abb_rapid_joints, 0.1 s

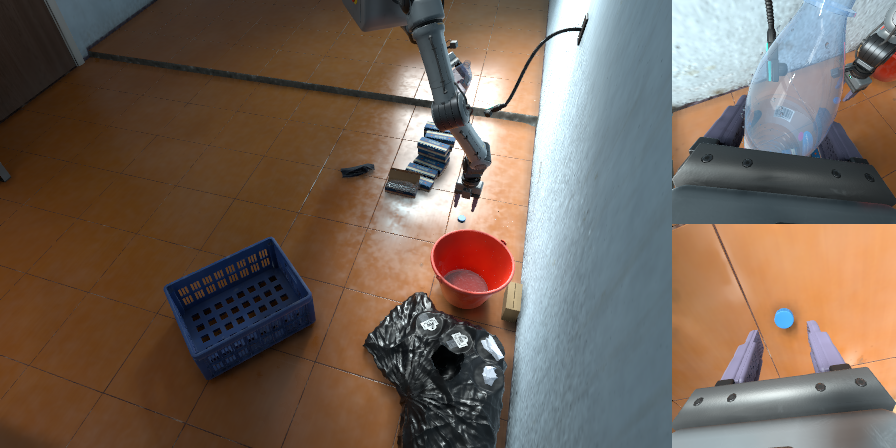R joints 5 41 -54 61 -30 -26 -157, 250 -379 82, 0 0 -100, 78 -63 0, 56. L joints 22 40 -79 115 0 -30 -154, 338 -40 399, 42 -69 -58, -89 -43 -13, 79. Torso joints 23. Base. Camera -508 -1488 1398, 14 66 -74, 96 -26 -5
T_ROB_R: MoveAbsJ [5.0,40.5,-53.8,61.3,-30.1,-26.2,-156.8], vmax, fine, tool0;
T_ROB_R: g_MoveTo 55.9;
T_ROB_L: MoveAbsJ [21.6,40.2,-79.3,115.2,-0.3,-30.2,-154.0], vmax, fine, tool0;
T_ROB_L: g_MoveTo 79.3;
Set_torso [22.9];
Set_base [0.0,0.0,0.0];

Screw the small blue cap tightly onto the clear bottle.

T_ROB_L: g_MoveTo 75.2;
